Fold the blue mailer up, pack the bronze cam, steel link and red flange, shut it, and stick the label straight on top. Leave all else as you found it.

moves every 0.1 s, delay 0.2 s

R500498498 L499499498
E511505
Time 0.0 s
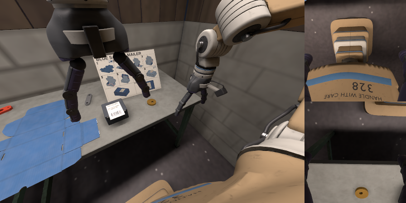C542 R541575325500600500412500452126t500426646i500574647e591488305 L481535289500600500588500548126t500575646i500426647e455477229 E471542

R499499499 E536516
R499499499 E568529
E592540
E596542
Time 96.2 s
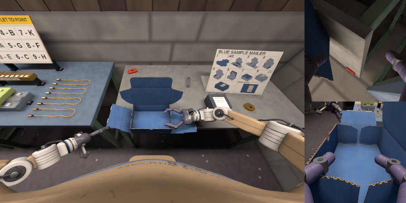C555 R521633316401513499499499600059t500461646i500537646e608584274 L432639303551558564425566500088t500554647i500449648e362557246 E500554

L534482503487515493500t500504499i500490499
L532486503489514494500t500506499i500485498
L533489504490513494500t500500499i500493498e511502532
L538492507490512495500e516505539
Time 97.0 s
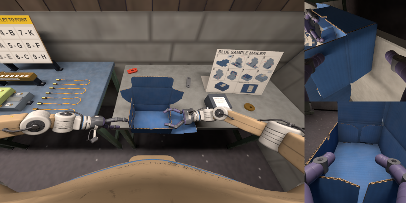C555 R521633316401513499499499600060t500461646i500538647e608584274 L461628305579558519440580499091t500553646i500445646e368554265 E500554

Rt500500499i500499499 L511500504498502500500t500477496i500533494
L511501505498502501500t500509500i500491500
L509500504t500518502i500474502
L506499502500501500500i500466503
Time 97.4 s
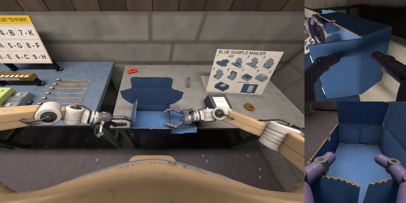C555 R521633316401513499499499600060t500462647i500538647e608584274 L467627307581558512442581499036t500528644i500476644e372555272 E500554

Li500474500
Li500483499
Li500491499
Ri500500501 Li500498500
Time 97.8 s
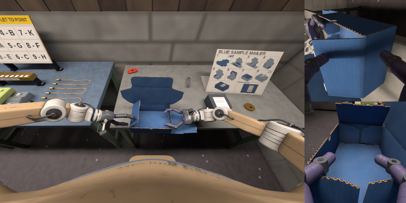C555 R521633316401513499499499600059t500462646i500537646e608584273 L469628309581558509442581500081t500546646i500449646e374556274 E500554

Li500502500
Rt500499501 Li500505501
Li500507501
Li500509501
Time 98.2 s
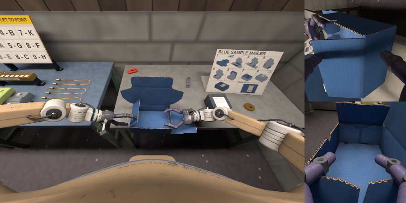C555 R521633316401513499499499600059t500462646i500538647e608584273 L469628309581558509442581500088t500546646i500442646e374556274 E500554

Li500510501
Li500510501
Li500510500
Li500509500
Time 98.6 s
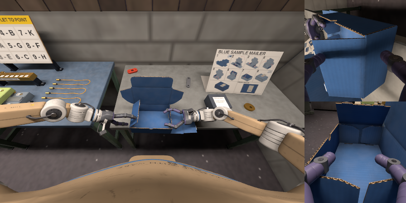C555 R521633316401513499499499600060t500462647i500538647e608584274 L469628309581558509442581500082t500546646i500447646e374556274 E500554

Ri500499499
Rt500500499 L502500501500500502500t500498500
L505500506500502506500t500501500i500503500
L509501509499503510500t500493500i500514499
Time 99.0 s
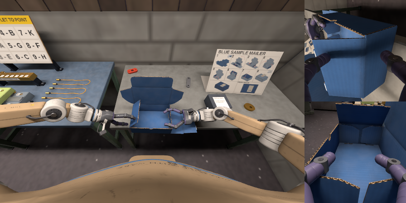C555 R521633316401513499499499600060t500462647i500538647e608584274 L469628309581558509442581500075t500546646i500455646e374556274 E500554

L511502510499503513500t500480498i500530495
Rt500498500 L511503509500502517500t500478496i500533493
Ri500500501 L509505508501500522500t500502500i500494501
L509506506502499524500i500481504
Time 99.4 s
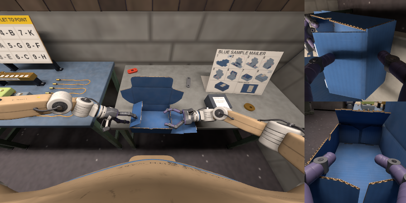C555 R521633316401513499499499600058t500462646i500537646e608584274 L472629312574567506432574501055t500538646i500466645e379554281 E500554

Rt500499501 L509507505502499525500t500512502i500475505e546482536
L508507504501500526500t500503501i500485502
R501503497499500500500 L506507503502500526500t500499500
R500502497i500499500 L505508501502499526500t500495500i500501500
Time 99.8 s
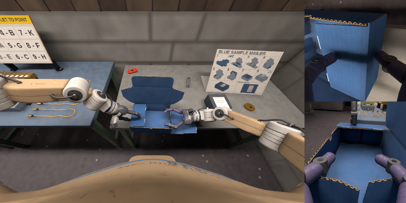C555 R521633316401513499499499600060t500462646i500538647e608584273 L474632315548588508412548502062t500539646i500461647e394548295 E500554

R500501498499500501500 L503509501502499522500t500498499i500501499
R500501498498500501500 L501510500501500518500t500491498i500515498
L498512500501500514500t500480495i500532493
L496512499501500509500t500482496i500529494
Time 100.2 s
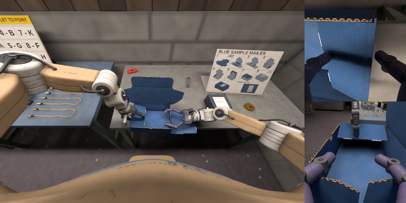C555 R521633316401513499499500600060t500462646i500538647e608584273 L475636317515598510401515502065t500537646i500456647e417543304 E500554

L496510499500500505500t500485497i500520496
Ri500499499 L498508499t500484497i500512498
Rt500499499 L499507499t500485497i500511498
L499507498t500483496i500512498
